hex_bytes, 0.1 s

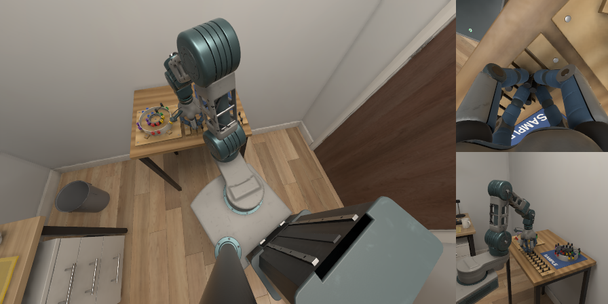R -167 622 485, 4 100 1, -23 0 97, 21, tips 0 -20 158, 18 0 158, 0 20 158, -18 0 158. Base. Camera 651, 0 89 46, 100 0 0

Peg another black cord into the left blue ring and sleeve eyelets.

800800800800800800DC58008008007EE8008008008008007EF8007FB800800800
